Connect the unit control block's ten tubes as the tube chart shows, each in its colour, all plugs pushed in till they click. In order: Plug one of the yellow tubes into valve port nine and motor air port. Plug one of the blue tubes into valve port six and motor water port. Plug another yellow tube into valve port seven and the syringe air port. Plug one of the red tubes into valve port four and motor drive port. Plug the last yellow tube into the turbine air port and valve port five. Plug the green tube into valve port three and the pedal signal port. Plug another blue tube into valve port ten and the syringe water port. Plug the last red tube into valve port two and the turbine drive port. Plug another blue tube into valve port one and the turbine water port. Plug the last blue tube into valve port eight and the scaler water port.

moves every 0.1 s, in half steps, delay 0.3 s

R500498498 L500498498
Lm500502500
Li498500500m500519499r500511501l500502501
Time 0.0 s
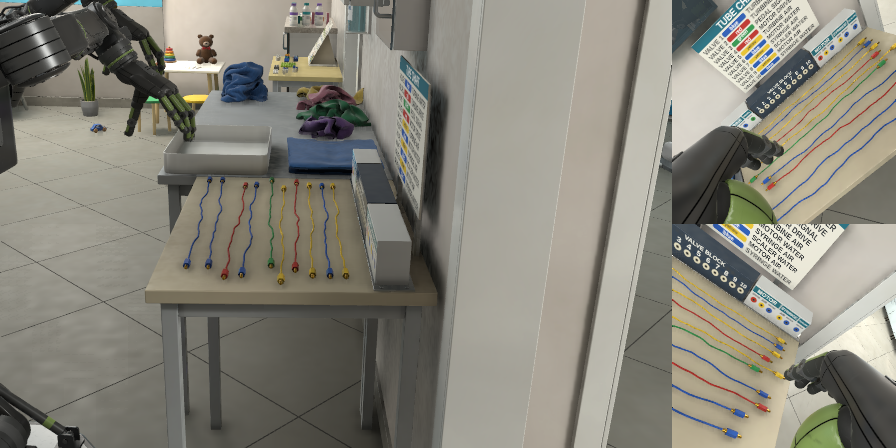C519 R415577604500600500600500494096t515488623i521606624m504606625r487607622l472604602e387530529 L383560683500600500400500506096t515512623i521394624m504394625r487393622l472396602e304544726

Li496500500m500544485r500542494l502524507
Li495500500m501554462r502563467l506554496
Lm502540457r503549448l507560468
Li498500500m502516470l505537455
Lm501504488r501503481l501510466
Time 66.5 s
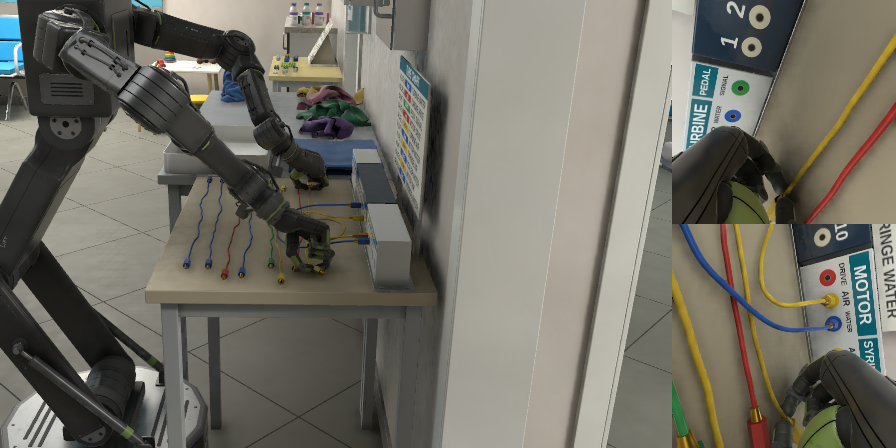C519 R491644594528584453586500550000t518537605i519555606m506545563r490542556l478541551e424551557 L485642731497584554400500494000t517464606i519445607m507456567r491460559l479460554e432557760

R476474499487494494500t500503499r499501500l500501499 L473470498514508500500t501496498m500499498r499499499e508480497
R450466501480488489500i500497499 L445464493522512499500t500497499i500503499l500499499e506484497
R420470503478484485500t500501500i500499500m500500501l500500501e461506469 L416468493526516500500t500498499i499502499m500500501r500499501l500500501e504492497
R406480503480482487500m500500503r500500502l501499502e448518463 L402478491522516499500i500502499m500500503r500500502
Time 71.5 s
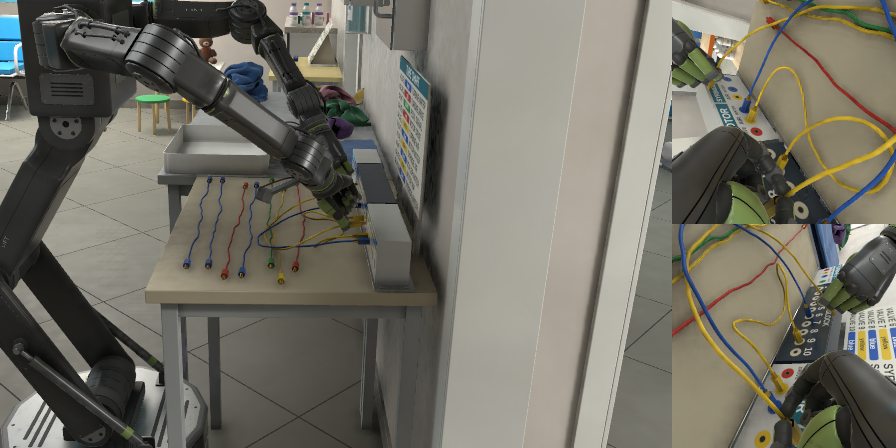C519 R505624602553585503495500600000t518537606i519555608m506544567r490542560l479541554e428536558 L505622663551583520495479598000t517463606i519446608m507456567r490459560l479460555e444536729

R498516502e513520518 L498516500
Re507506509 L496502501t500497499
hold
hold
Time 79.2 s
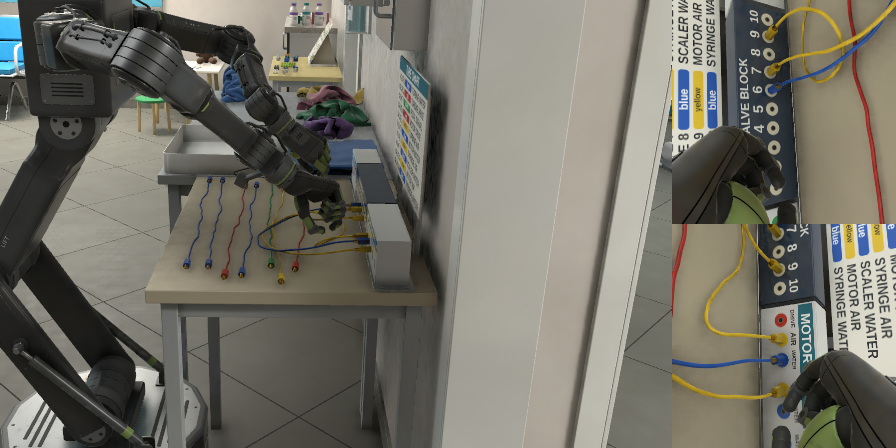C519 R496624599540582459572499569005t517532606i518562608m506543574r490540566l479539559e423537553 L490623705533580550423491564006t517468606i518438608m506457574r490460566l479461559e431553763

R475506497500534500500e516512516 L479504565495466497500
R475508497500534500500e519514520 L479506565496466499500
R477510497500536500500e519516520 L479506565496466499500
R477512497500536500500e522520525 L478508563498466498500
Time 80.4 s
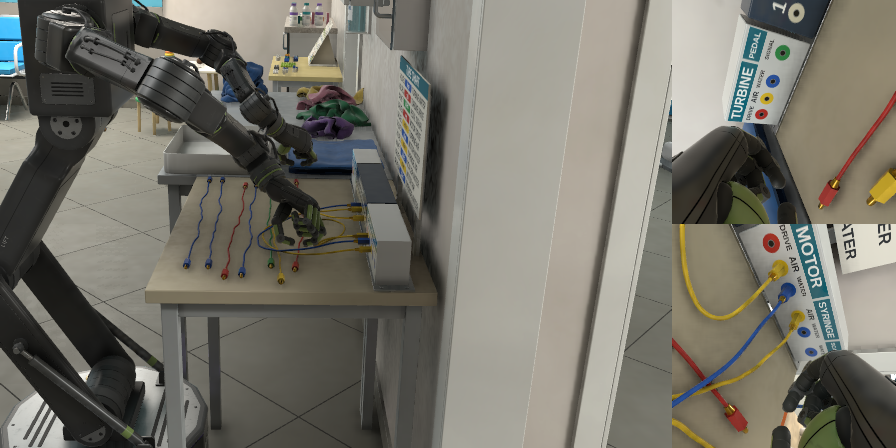C519 R481631595500584445600500500005t517532606i518562608m506543574r490540566l479539559e430549562 L476630744498584555400500496006t517468606i518438608m506457574r490460566l479461559e417559778

R498504502 L499504496500498500500
R495532519 L503532479500490500500
R491560536 L505558463500484500500
R494554527500500498500 L502552471500488500500
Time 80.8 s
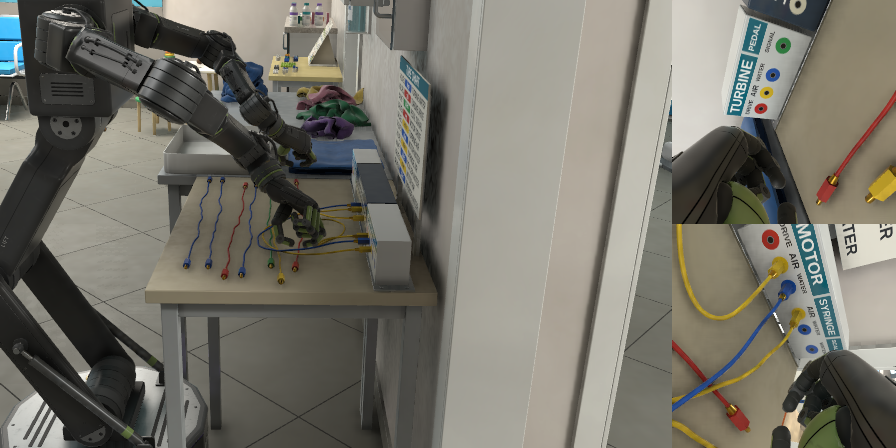C519 R481631595499584445600500498005t517532606i518562608m506543574r490540566l479539559e430549563 L475630744497584555400500495006t517468606i518438608m506457574r490460566l479461559e416559778

R497532508 L501532490e511516478
R496516501 L498516500
R496508501 L496508501
R498504500 L496504501
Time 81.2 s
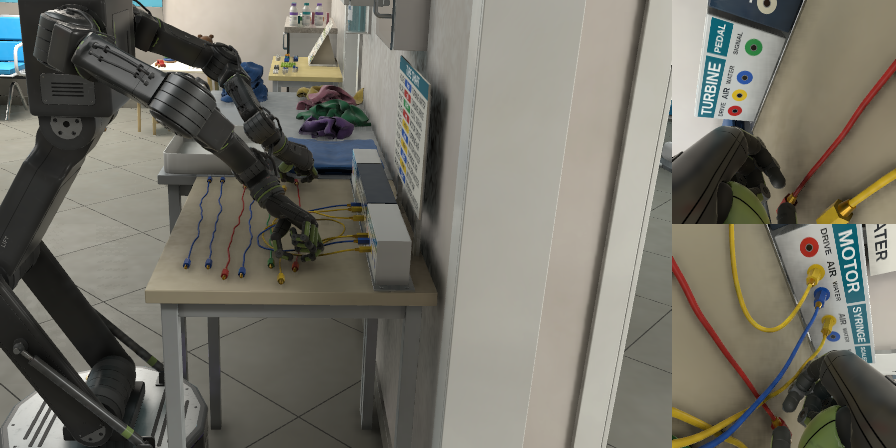C519 R481642600499584445600500498005t517532606i518562608m506543574r490540566l479539559e433556568 L476640739492584554401500486006t517468606i518438608m506457574r490460566l479461559e421566770

Re505498505
hold
Rt500504501i500496501 Lt500495500i500505500
hold
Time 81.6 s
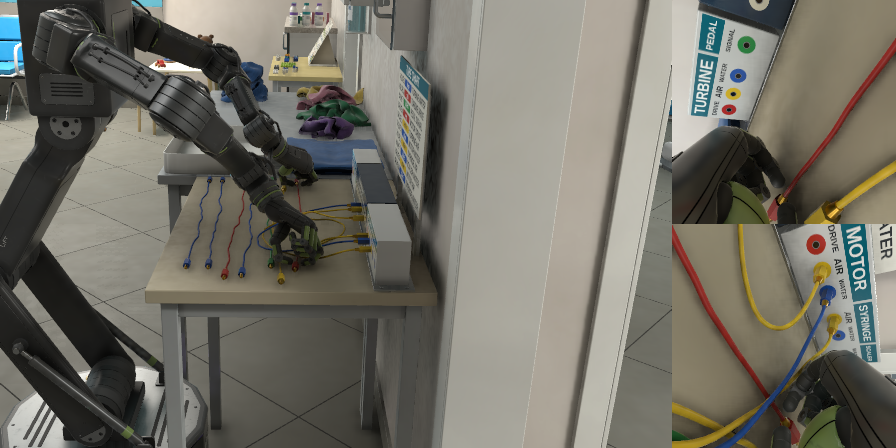C519 R480644600500584445600499498005t517532606i518562607m506543574r490540566l479539559e433557569 L476642739493584554401500486006t517468606i518438608m506457574r490460566l479461559e421567769

Ri501495500
Rt501502500i501495500 Li500505500
R494504499500500502500i501495500
R494504499t501500500i500498501 Lt500499500i500504500
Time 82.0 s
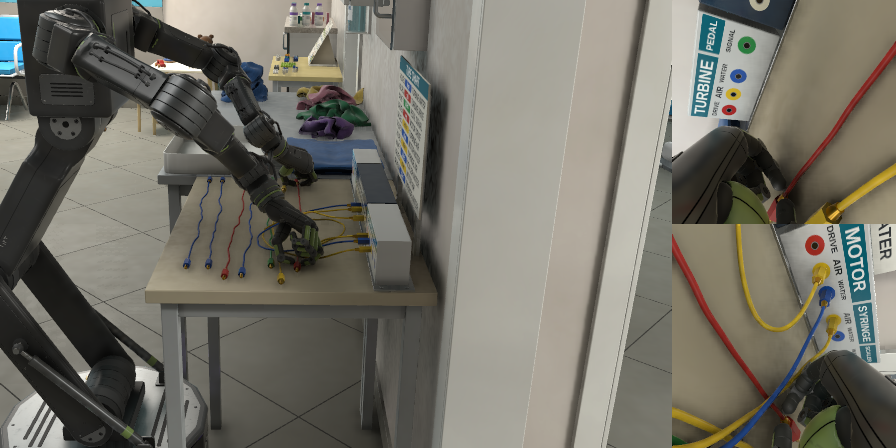C519 R481643600500584445600499498001t517535607i518560608m506543574r490540566l479539559e434557570 L477642739493584554401501486000t517464606i518441607m506457574r490460566l479461559e421567769

Rt501500499i500498499 Lt500502500i500501500
Rt501503498i501496498m500500497r500500497l500500498 Lt501499499i501502499m500499499r500500499l500500499
Rt501505497i501494497l501500497 Lt501497498i501504498m500500497r500500497l500500497
Rm500500497r500500497 Lt501495497i501505497m500500497
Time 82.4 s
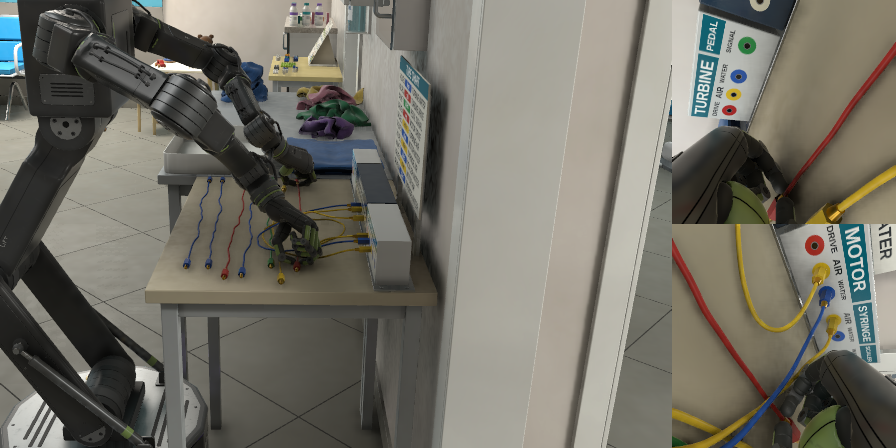C519 R481643600499584445600499498000t517536606i519556608m506543574r490540566l479539559e434557569 L477642739493584554401501486000t517463606i519444608m506457574r490460566l479461559e421567769

Rm500500497r500500497l501501497 Lm500500497r500500497l501500497
R495502497m500500497r500500497 L494502503i501506498m500500497r500500497
R495502495m500500497r500500497l500500498 L495502505m500500497r500500497l501499498
Rm500500497r500500497l500500498 Lm500500497r500500497l500500498
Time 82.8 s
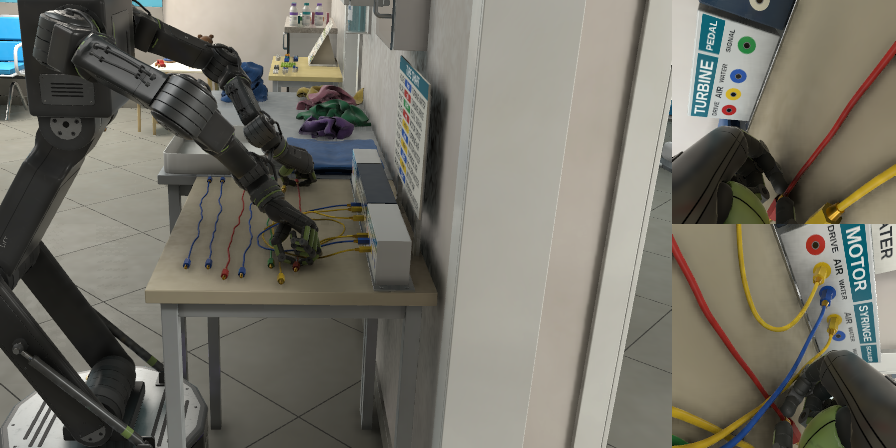C519 R481644600499584445600500498000t517537606i519556607m507543571r490540563l479539557e434557569 L477642739493584554401500486000t518464606i519445607m506457571r490460564l479461557e421567769

Lt500494498m500500497r500500497l500500498
Rm500500497r500501498l500501498
Lt501494497m500500497r500499497l500499498
hold
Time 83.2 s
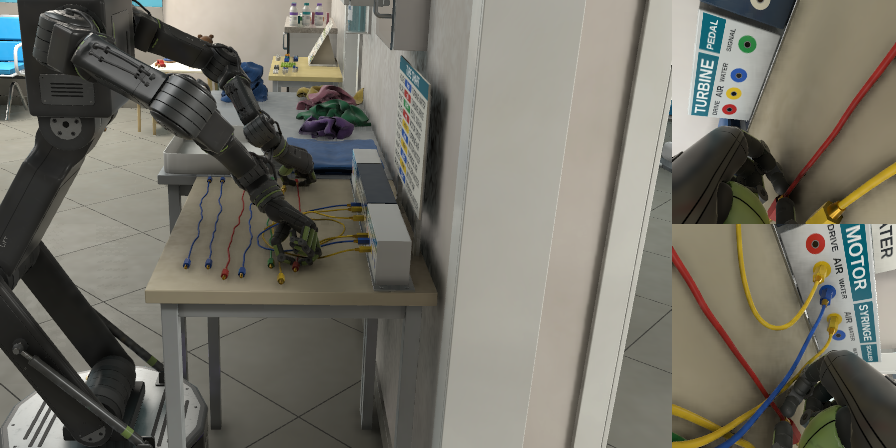C519 R480644600499584446600500498000t517536606i519556607m507543567r490540559l479540553e433557569 L476642739493584554401501486000t518464606i519445607m506457567r491460560l479460554e421567770

Rm500501498r499501499l500501499
R495504497e489518493 Lm500499499r499499499l500499499
Rt501504498i501495498m500501499e476538485 Lt500495498
R494504499r500501499e467548482 Li500505498m500499499r499499499
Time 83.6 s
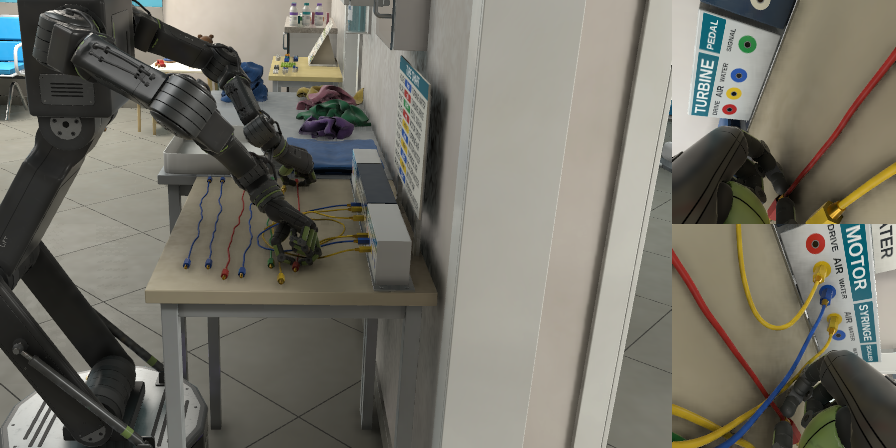C519 R480644600499584446600500498000t517536606i519556607m507543564r490541558l479541552e433557569 L476642739493584554401501486000t518464606i519445607m506456564r491459557l479459552e421567770

R494506499500500502500i501496499e464552485 Lr500498499
R494506499r500501499e464550489
Rr500501499e465550493
R492508499e465550497
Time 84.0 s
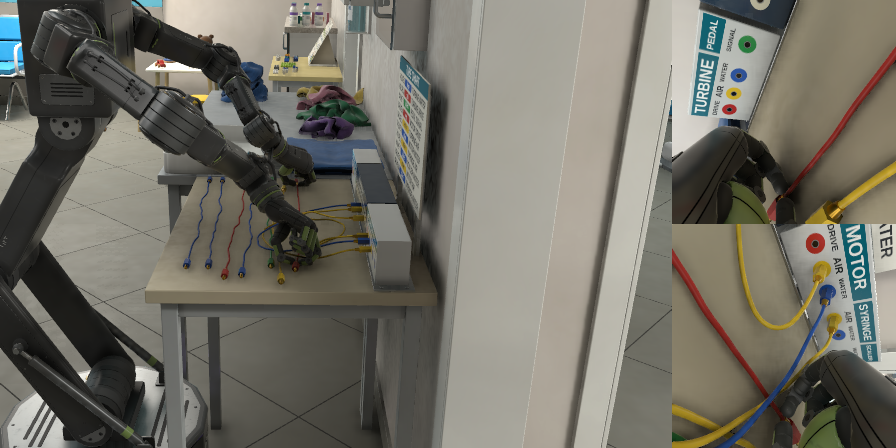C519 R481643600500584445600499498000t518536605i519556607m507544563r490542556l478542551e429563567 L476642739493584554401501486000t517464606i519445607m506455563r490458556l478458551e421567770

R492508501500500502500e464550501
Re462552505
R492510501e463550507
Re463550511
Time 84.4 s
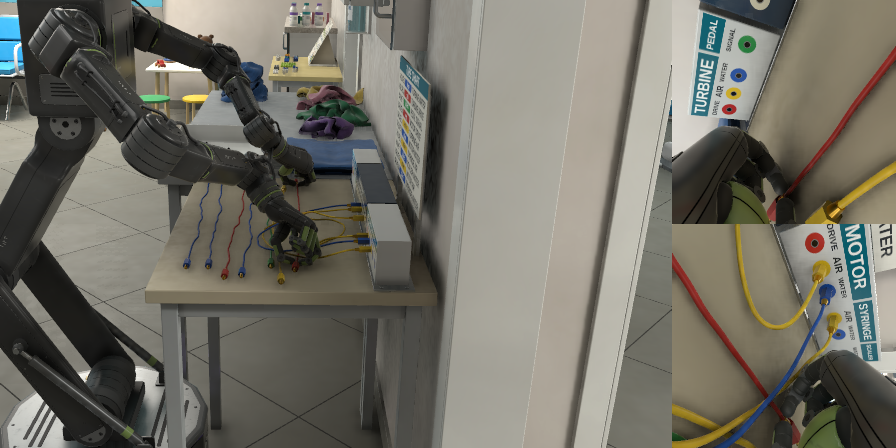C519 R481643600500584446600499498000t518536605i519556607m507545563r490543556l478542551e422573565 L476642739493584554401501486000t517464606i519445607m506455563r490457556l478458551e421567770

R490510501501498504500e462550515
Re460550520
R490512503e461550523
Re460550530
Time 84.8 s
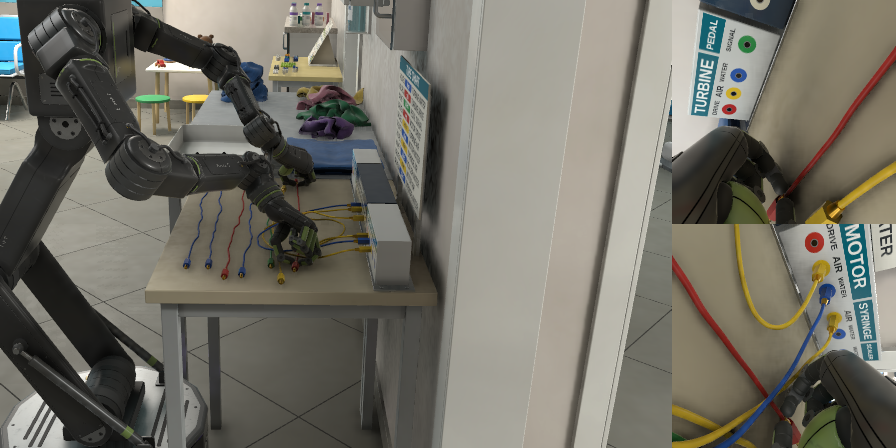C519 R481643599500584446600499497000t518537605i519556607m507545563r490543556l478542551e414583566 L476642739493584554401501486000t517464606i519445607m506455563r490457556l478458551e421567770

Re458550534
Re459548538
R491514505e459548542
R491514505501498504500e460546548
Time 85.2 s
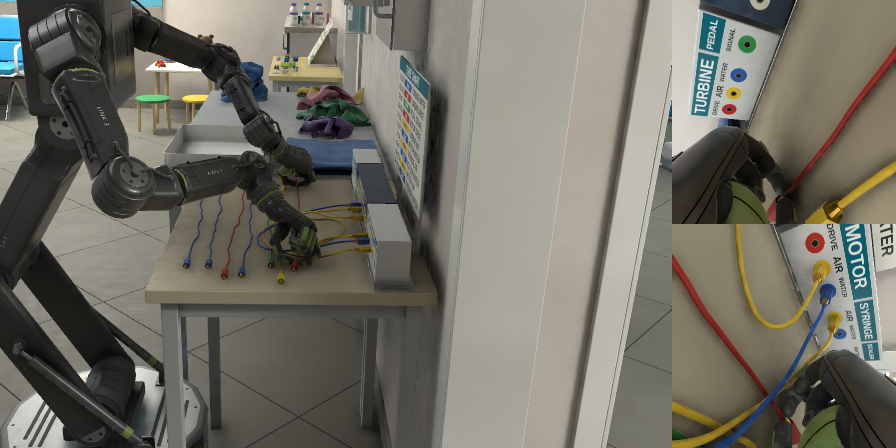C519 R481642599500584446600499498000t518537605i519556607m507545563r490543556l478542551e406593570 L476642739493584554401500486000t517464606i519445607m506455563r490457556l478458551e421567770

Re461542554
R491512505499498504500e463536552 L494500503502500502500
R483498506490494503500e476520530 L486486502508504503500
R468484504484490502500 L471470498514508502500
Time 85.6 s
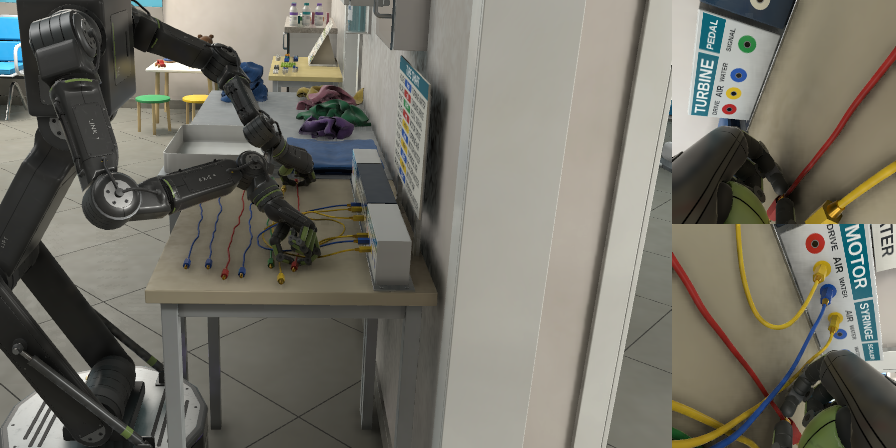C519 R481642599500584446600499497000t518537605i519556607m507545563r490543556l478542551e398603579 L476642739493584554401501486000t517464606i519445607m506455563r490457556l478458551e421567770

R443472500476486499500 L442462492522512501500i501504498
R421470499471482498500t500503499 L414468488529516502500t501496498m500500501r500501501l500500501
R407478499476482499500m500500501r500500501 L399478487522518501500t501495498e493504505
R409488498486482500500 L402486489514520500500e489504510
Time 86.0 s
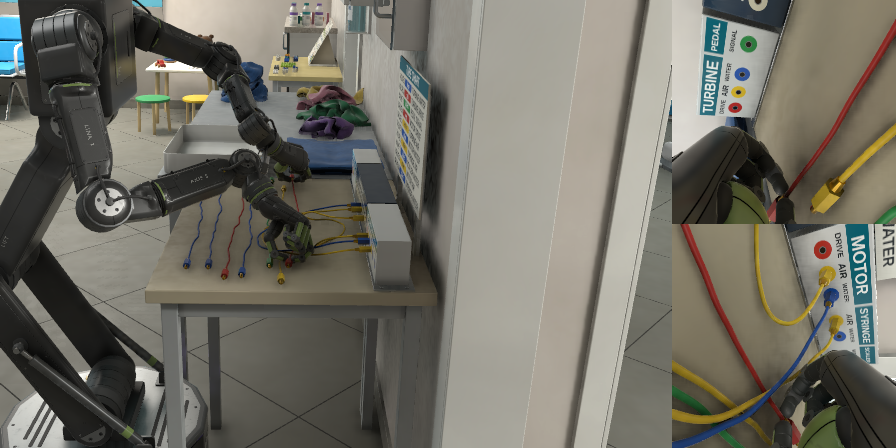C519 R477640600502579439600500502000t518537605i519555608m507545563r490543556l478542551e392608585 L472638739494579560400500490000t517464606i519445608m506455563r490457556l478458551e421566770

R428492504492480501500t500504498i500496498 L419490487506522501500i501505498r500499500e487502512
R449492509496478503500m500500499 L443490482502526502500
R472488514498476502500 L473488477500532502500m500500499r500499499l500500499
R490486517499476504500t500502500i500498499m500500501r500500501l500499501 L494486473498536502500i500504498m500500501l501500500
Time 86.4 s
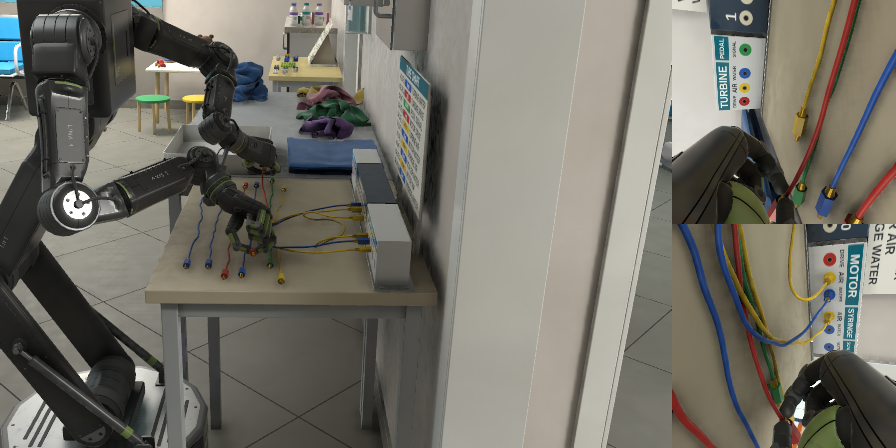C519 R458636600512570429599500517000t518536606i519555608m507545564r490543557l478542551e379606576 L452634737504570571400500505000t517464607i519445608m506455564r490458557l478458552e419566772

R503484520499474504500m500500503r500499502l501499502 L506484471498536502500t501497498i500503498m500500502r500501501l501501501
R509484521499472504500t500502499m500500504r500499502l501499502 L512484472498536502500m500501503r500502503l501501502
R515484520499472506500r500499502l501500502 L516484472496536503500m500501503l500501503e502466514
R519484518499472506500 L520486471496538503500r500501502
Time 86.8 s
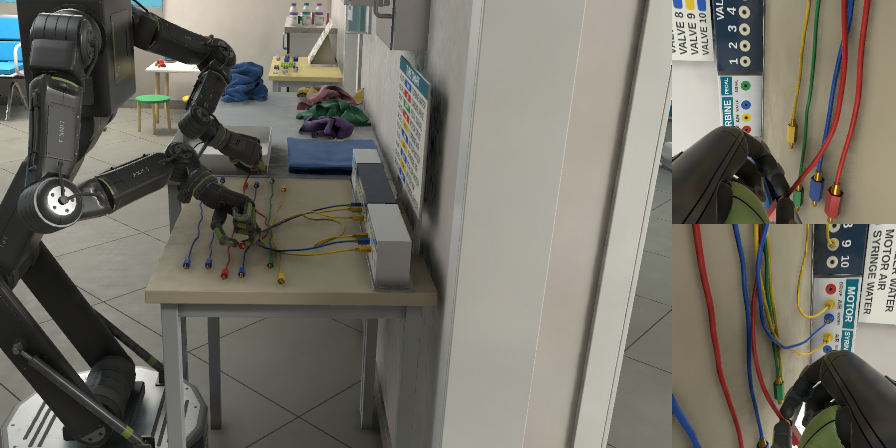C519 R453633604523569431594503535000t518536606i519555608m507544564r490543557l478541552e373603569 L448631731521570568405499530000t517464607i519446608m506455564r490457556l478458551e417564775

R521486517499472504500 L524486470498538502500
R523486517499470504500 L524486470498536502500e489478520
R526486515499470504500 L526488472496536503500e481484523
R528486514499470504500 L530488472496536503500t500495498i500504498
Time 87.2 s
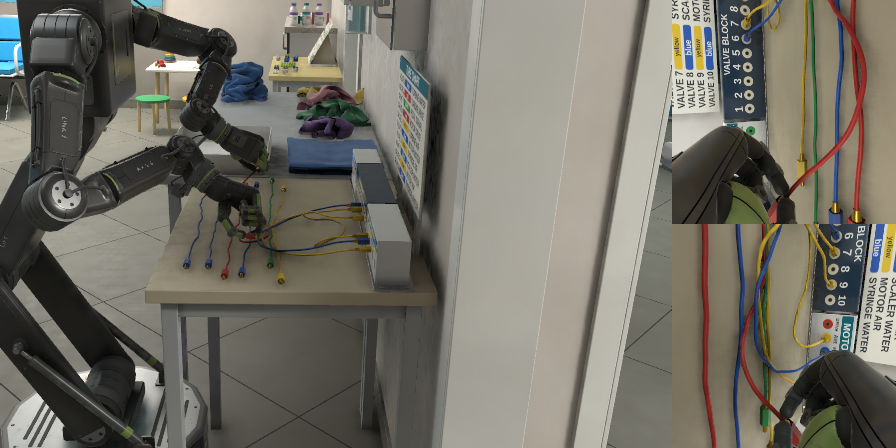C519 R458630609536569437582508556000t517536606i519555608m507544567r490541560l479541554e378598564 L454628724539572557419498558000t518464607i519446608m506456567r490459560l478460554e417556778

R532486516499468506500 L534486469496538503500m500499499r499499499l501500499
R534488516499466506500t501503499i501496499 L538486469496538501500t500494498m500499498r499499498l500499498
R538488515499466506500t501504498i501496498m500500499r500500499l500500499 L542488468498536500500t501494497i501505497m500499498
R541486517499464504500m500500498r500501498 L544488468498536502500m500500498r500499498l500499498
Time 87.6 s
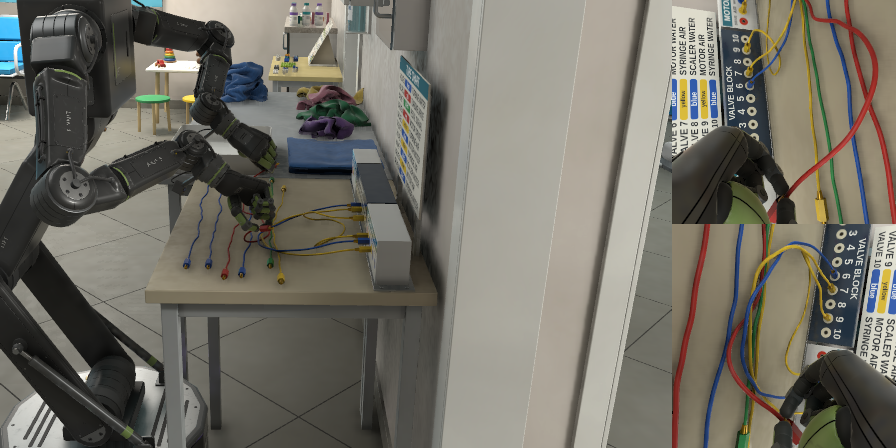C519 R464627612546569445569511572000t517536606i519555608m507544567r490541560l479541554e383595560 L460626718550574545435497576000t518464607i519446608m506456567r490459560l478460554e415553781

R545486516499464504500t500505497i500496497m500500497l500501498 L548486465496536503500m500500498r500499498
R545486518499464506500t500505498r499501498 L551486463496534503500e528464480
R549486518499464508500r499501498l500501498 L555488460496532503500
R553486519499464508500m500501499 L561488457497530505500
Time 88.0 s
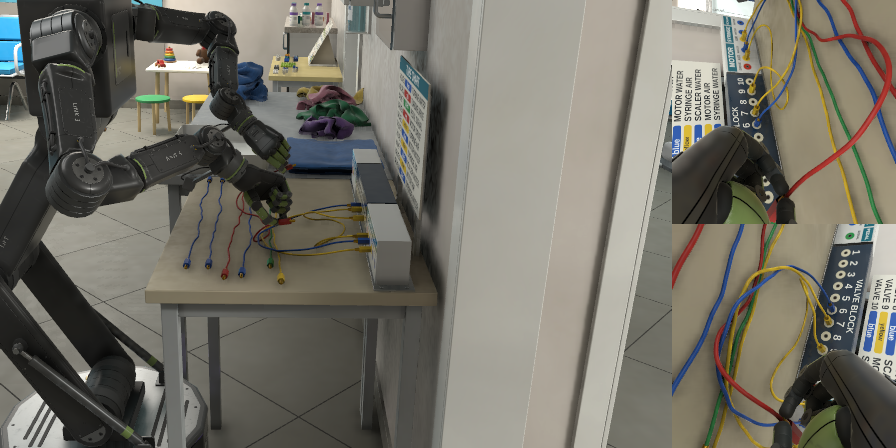C519 R474625616557570457547516587000t518536606i519555608m507544566r490542558l479541553e391588556 L471624710560575529459498591000t518464607i519446608m506455564r490458557l478458552e417547781

R559486520499464510500 L565488455497528506500
R563486522500466514500 L570488454497524508500
R568486525500470516500 L576488451498518512500
R566488527500474514500 L576488449498512512500
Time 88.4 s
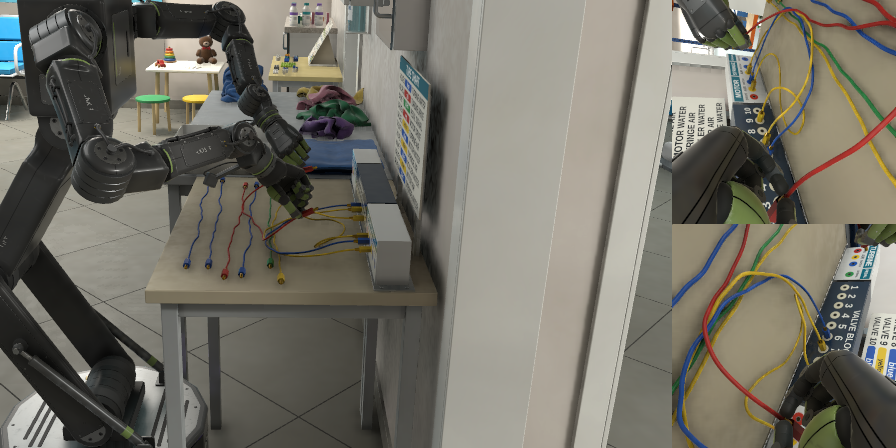C519 R485623621562573471521520596000t517537606i519555608m507545563r490543556l478542551e402581555 L484621700562577512481499598000t518464607i519446608m507455563r490457556l478458551e424540775

R552490523501482510500e556484541 L563490457499506508500
R533492518501490508500 L540494470499502506500
R514494510 L516496486
R501496504t501502499i501497499m500499500 L501496496500500500500t500496498i501503498m500500501r500500501
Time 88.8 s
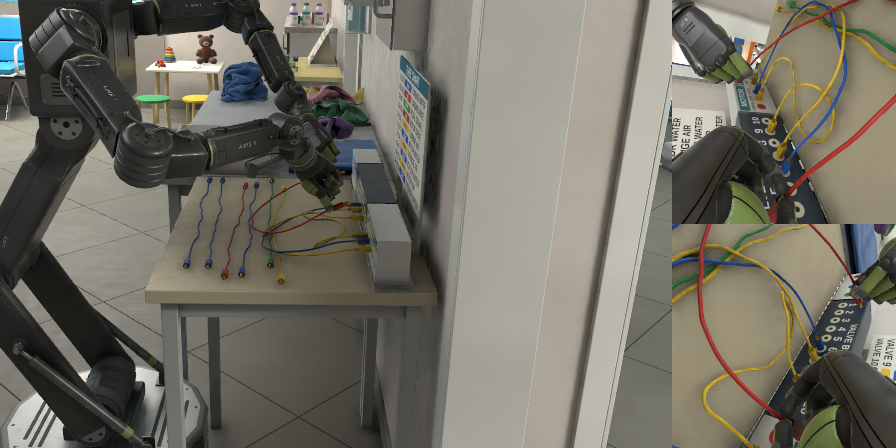C519 R501622626558580483499521598000t517537606i519555608m507545563r490543556l478542551e417576563 L501620689557582504494500600000t518464607i519446608m507455563r490457556l478458551e436531758

Ri500498499m500499502r500499502l501499502 Lm500500502r500501502l501501502
Rm500499503 Lm500501503r500501503
Rt500502499m500499503r500499503l501499503 Lm500501503l501501502
Rm500500502
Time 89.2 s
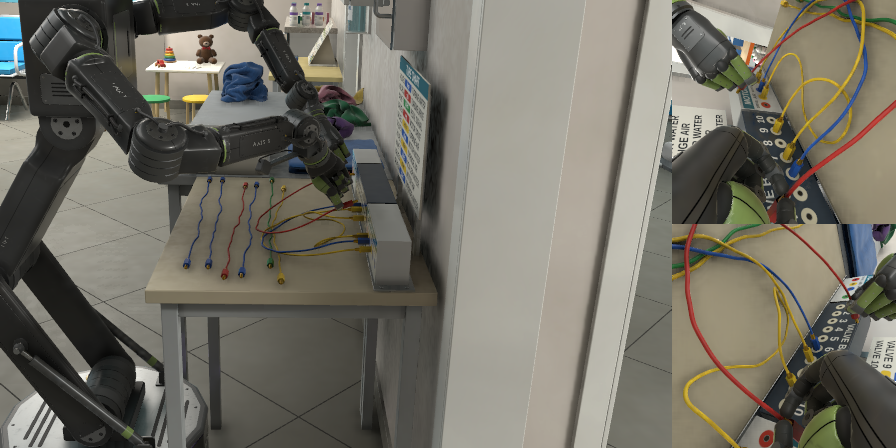C519 R504621628556581485495521598000t518537606i519555608m507545563r490543556l478542551e422575566 L505619685555583503494500600000t518464607i519446608m507455564r490457557l478458552e439529749

L500498502
hold
hold
R498500500 L498500500
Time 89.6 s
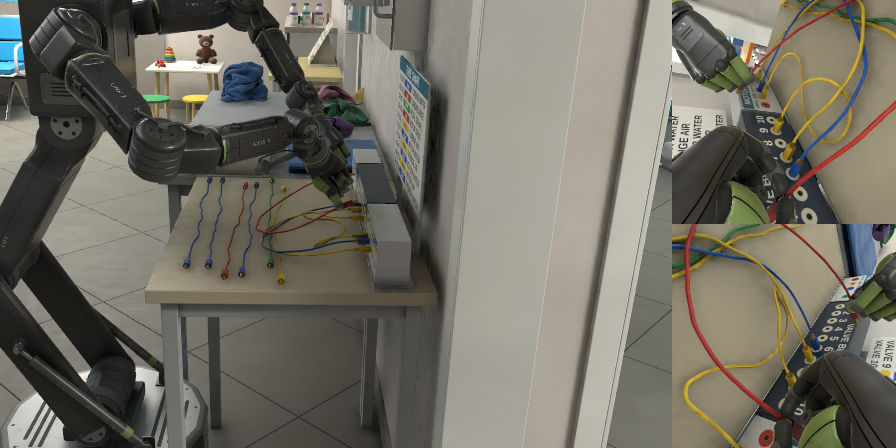C519 R504621628556581485496521598000t518537606i519555608m507544567r490542560l479541554e422575566 L505619685555583503494500600000t518464607i519446608m507456567r490458559l479460554e439529749

R502510498499502506500 L498510500500502502500
R506524497500502512500 L498524500499502506500
R510542497498502518500 L500542500499502510500
R510552499499502522500 L502552500499502510500
R508546501499502520500 L502546502499502508500
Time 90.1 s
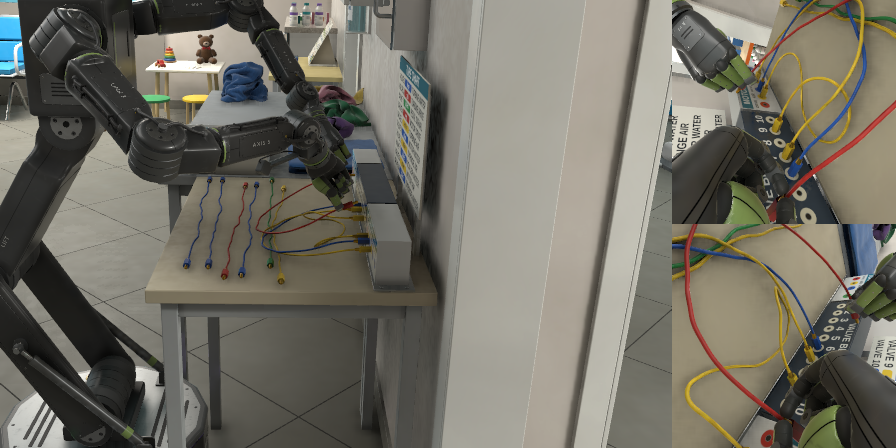C519 R504623627555582485496521598000t518537606i519555608m507544567r490542560l479541554e422575567 L505620685555584503495500600000t518464607i519446608m507456567r490458559l479460554e439529749

R504532501498502514500 L502532502499502506500
R500514502
R498502500500500502500 L496502501500500502500
hold
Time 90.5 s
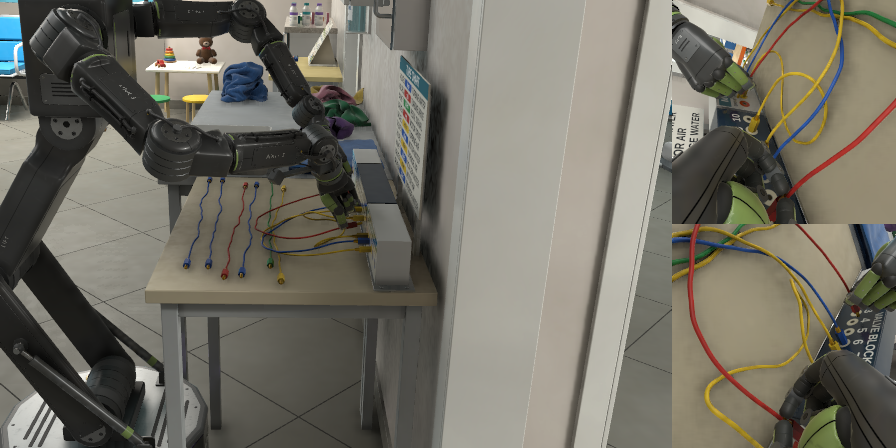C519 R506633626541590483494521598000t518537606i519555608m507544567r490542560l479541554e427577575 L506631685549587502497500600000t517464607i519446608m507456567r490458559l479460554e441536744

hold
R502498502 L504498501
R508500501 L508498503500498498500
R510500501500502498500 L508498503
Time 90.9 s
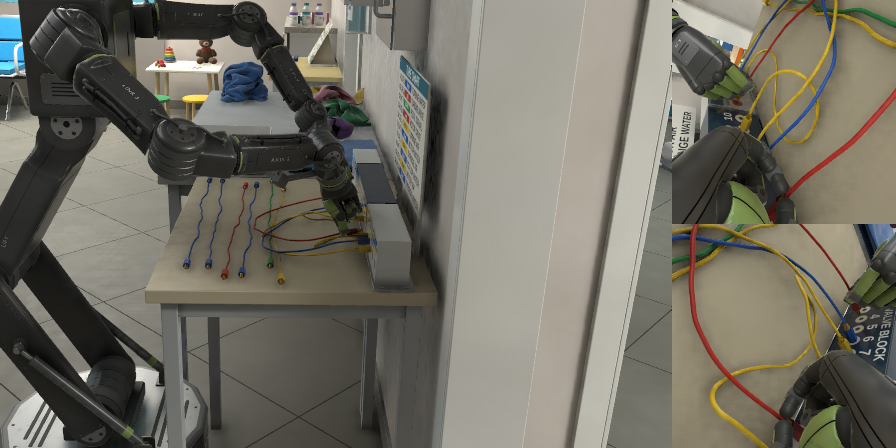C519 R506636626538591483494521598000t518537606i519555608m507544567r490542560l479541554e428577577 L506633685547588501497500600000t517464607i519446608m507456567r490458559l479460554e442537742

R508498501 L508498503
R504496501500500500500 L506498501
R504496501 L506498501
R506494503499500494500 L510496503e499510496
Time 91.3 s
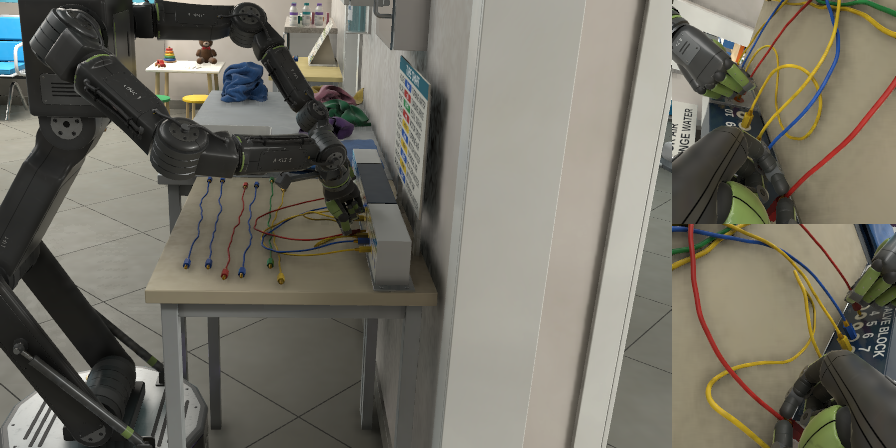C519 R508636626539591483494521598000t518537606i519555608m507544567r490542560l479541554e429577578 L507633685547588502496500600000t517464607i519446608m507456567r490458559l479460554e442538741

R508492503501498490500 L512496502
R506490503500498488500 L511498505i500504498
R506488503501498490500i501496498 Lt499495498
R504492501501498494500t500503499 L505498503m500499499r500500499l500500499
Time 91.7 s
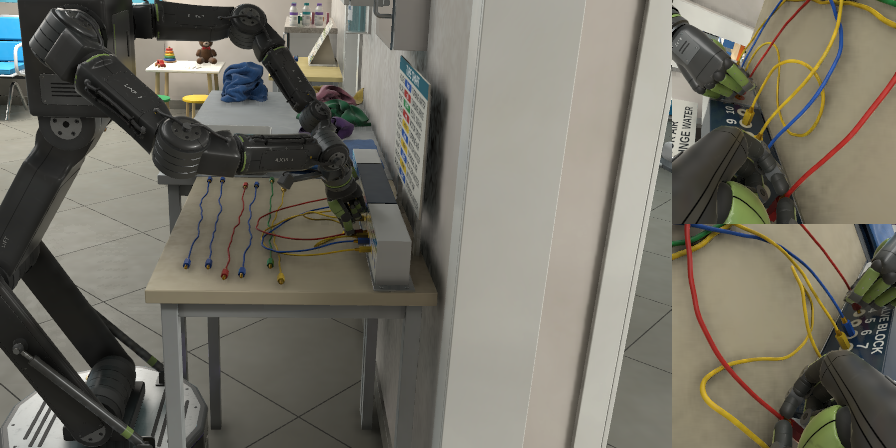C519 R510636627540590483495521598000t518537606i519555608m507544567r490542560l479541554e430577579 L509633685547588501496500600000t518464607i519446608m507456567r490458559l479460554e442539740

R504496499m500500499r500500499l500500499 Lt500494497i501505497m500499498r500499498l500499498
Rt500504498i501495498m500500498r500501498l500500498 Lm500500497
Rm500500497r500501497 Lm500500497r500499498
R504496501499500496500t499506498i500494497m500501498l500501498 L507496505500500498500t500493497i501506497l500500499
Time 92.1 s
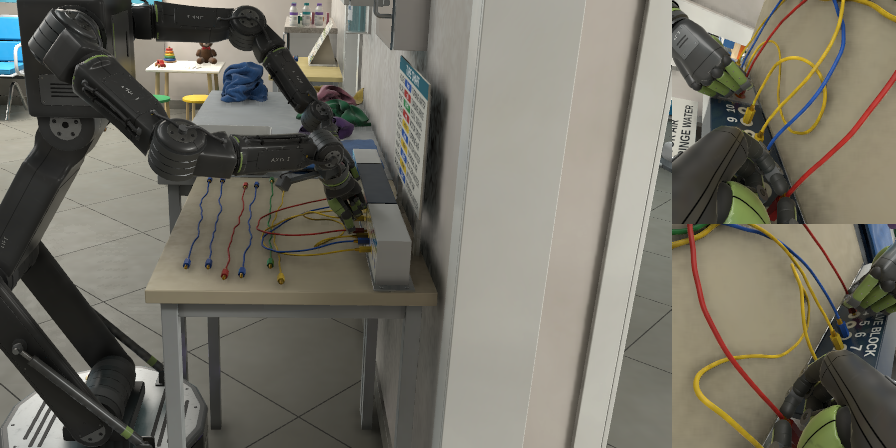C519 R511635627546587484494521598000t519537606i519555608m507544567r490542560l479541554e428577577 L510633685547588501497500600000t518464607i519445608m507456567r490458559l479460554e442540740

R514496500500500488500t500508497i501493496 L517496508501500490500t500491496i502508496m500499499
R526494498501498478500m500500499r500501499 L528496510502498482500
R536492499501498478500t500508496m500500499 L538496513501496480500l500499499
R540492499502498482500i501492496 L547496516502496482500r500500499
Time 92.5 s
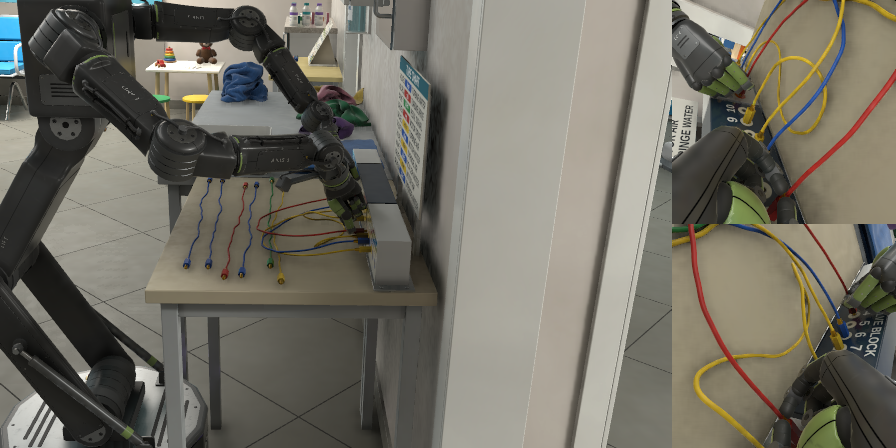C519 R511635627547587484494521598000t519537606i519555608m507544564r490543557l478541552e428578577 L510633685547588501497500600000t519464607i519445608m507456564r490457557l478459552e442540740

R536494499r500500499 L540498515
R534496497 L536500513
R516496500501502496500 L517500508
R498496498 L498498502
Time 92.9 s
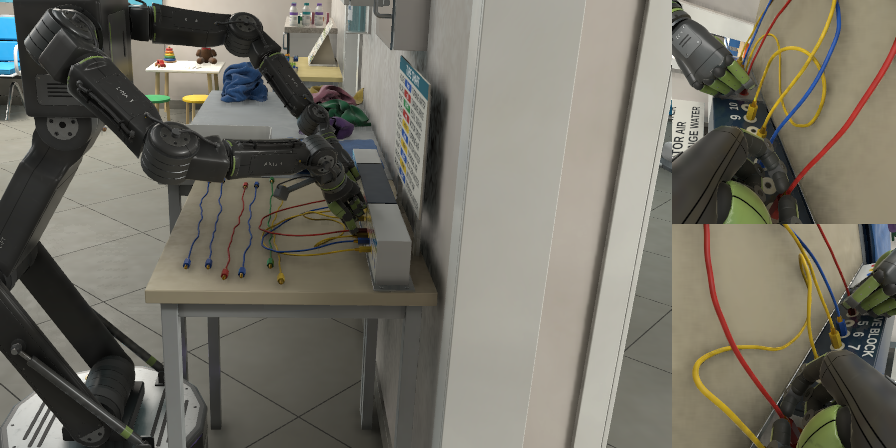C519 R513635627557581486494521598000t520537605i520555607m507545563r490543556l478542551e426579577 L512633685557582501497500600000t521463606i521445607m507455563r490457556l478458551e441545743

R490498499 L490498499
R488498500 L486496498
R488496500 L488494500
Lt499493496m500500499
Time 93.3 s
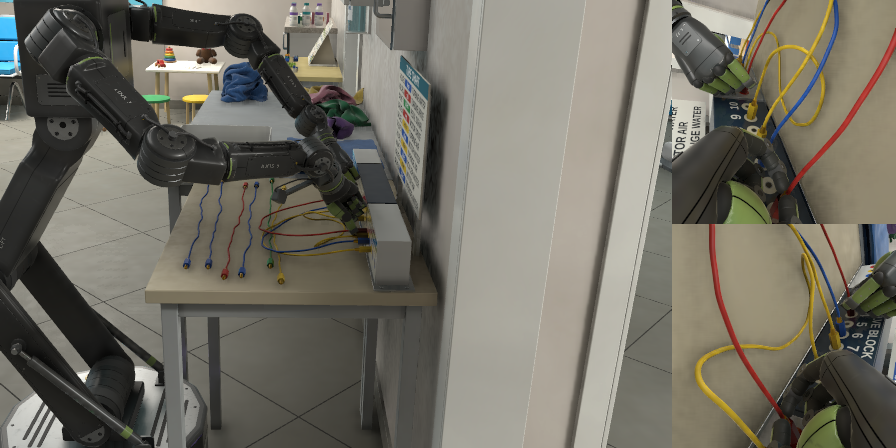C519 R513634627560579486495521598000t520537606i520554607m507545563r490543556l478542551e425580575 L512633685558581503495500600000t520463606i521445608m507455563r490457556l478458551e440545745

Lt500493496i500507496
Rt500508496i501492495 L492496499t500492496
R496496501 Li500508495 B500500500
Lt501491495
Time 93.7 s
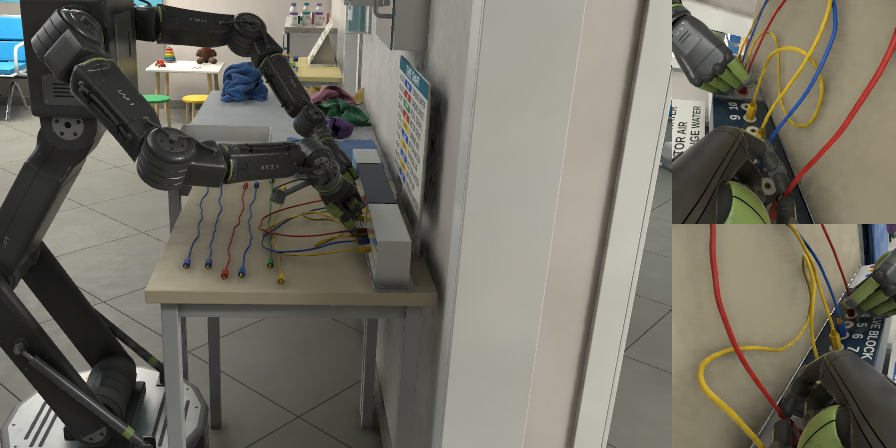C519 R512635627560579486495521598000t518537606i520554608m507545563r490543556l478542551e424580573 L511633686558581503495500600000t518463607i521446608m507455563r490457556l478458551e440544747

hold
hold
hold
Rt501506497i501495496m500500501r500499501l500499501 Lt501494496i500506496m500501502r500500501l500501501
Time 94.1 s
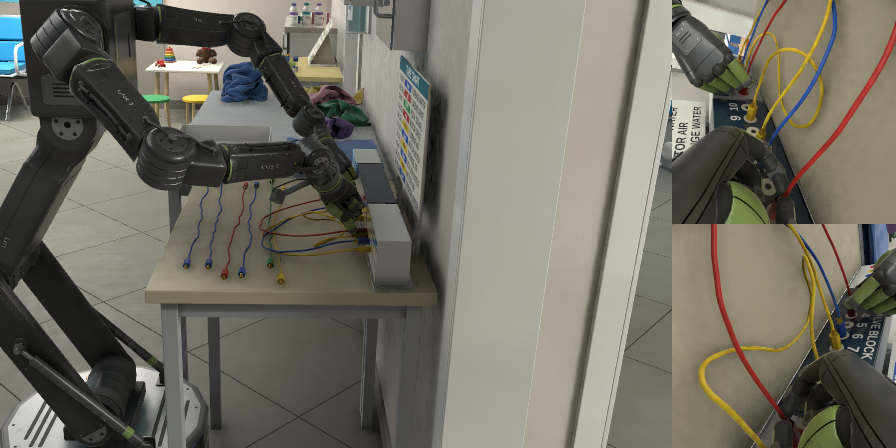C519 R512635627559579486495521598000t518537606i519554608m507545563r490543556l478542551e424580573 L511633686559581503495500600000t517463607i520446609m507455562r490457556l478458551e440544747

Rt500500499i499501498m500499506r500500504 Lt501499498i500499498m500502507r500503503l501501502
Rt500496500i499506499m499499510r500497507l501497505 Lt501504499i499493499m500500508r500502506l501502507
Rt500494500i499507500r500499505l501498507 Lt500505500i499492499m500500508r500501508l501502508
Rt500494501i499506501m500500505 Lt500505501m500500506
Rt500498500m500500502r500500502 Lt500502501r500500504
R494492501r500500502l500500502 L496492501
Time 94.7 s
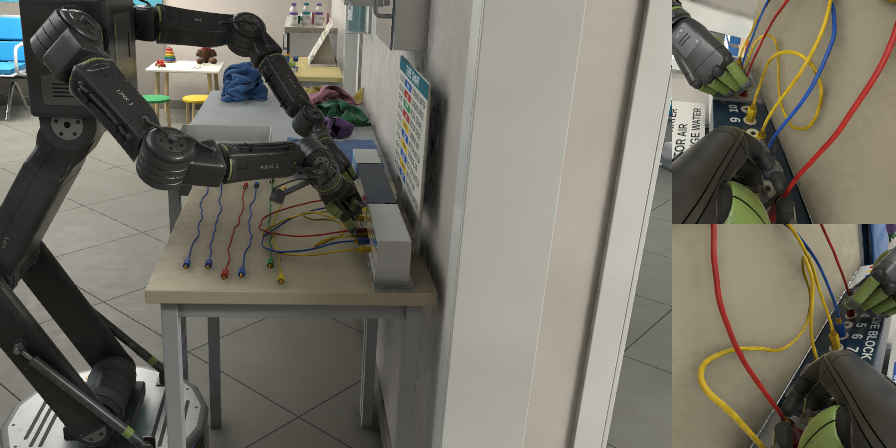C519 R512634627560579486495521598001t517535606i518558607m506544571r490541561l478539555e424580573 L510633685558581503495500600001t518465606i519442607m507456570r490460561l479460555e440544747

R488484500m500500501r500500502 L490484499
R484478498500506500500i500499500r500500502 L486478502500494500500
R484476498502514498500 L482476504500486500500
R478474489504524497500r500499501 L477474511498476500500
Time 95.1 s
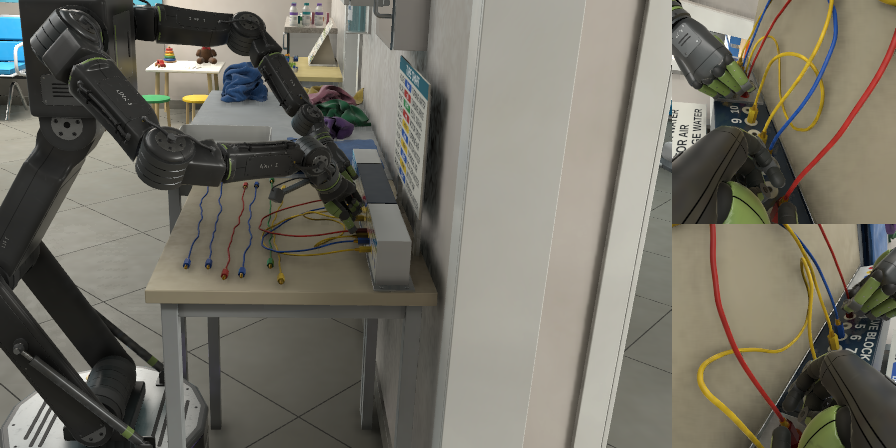C519 R511633627560579486495521598006t517532606i518562608m506544574r490541564l478539559e424580573 L510632685558581503495500600006t518468607i518438607m507457574r490460566l479461560e440544747

R471472480504532497500 L468472518498466500500
R468474472504536497500 L463474525500462500500
R467478468504538497500 L464480529500462500500
R467484464506538497500 L464484533498462500500
